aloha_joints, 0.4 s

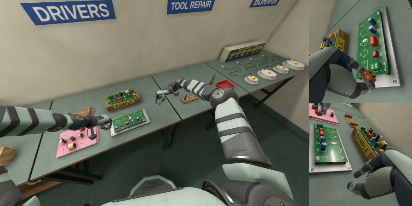R joints 98 22 39 51 -14 -58 -54, 599 -106 107, -32 30 -90, 48 87 12, 4, tips 13 27 104, 13 51 106, 6 37 62, -9 34 55. L joints 135 31 1 117 -12 1 -66, 473 221 83, 0 0 -100, -74 67 0, 10, tips 13 -22 105, 13 -52 105, 5 -37 53, -9 -36 48. Torso joints 720. Base. Camera 133 -11 651, 65 -10 -76, -15 -99 0
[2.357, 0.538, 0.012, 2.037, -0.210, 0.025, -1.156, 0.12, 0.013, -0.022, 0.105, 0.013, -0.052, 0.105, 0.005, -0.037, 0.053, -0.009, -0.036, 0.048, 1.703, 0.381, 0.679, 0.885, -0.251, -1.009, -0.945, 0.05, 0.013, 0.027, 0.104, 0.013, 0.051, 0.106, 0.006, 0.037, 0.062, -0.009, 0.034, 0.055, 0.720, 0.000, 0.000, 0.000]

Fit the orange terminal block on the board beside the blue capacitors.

[2.260, 0.092, 0.398, 2.020, 0.315, 0.377, -0.095, 0.00, 0.014, -0.035, 0.102, 0.015, -0.040, 0.102, 0.005, -0.038, 0.053, -0.008, -0.036, 0.047, 1.705, 0.382, 0.677, 0.890, -0.251, -1.006, -0.945, 0.05, 0.013, 0.027, 0.104, 0.013, 0.052, 0.106, 0.006, 0.036, 0.062, -0.009, 0.034, 0.055, 0.720, 0.000, 0.000, 0.000]
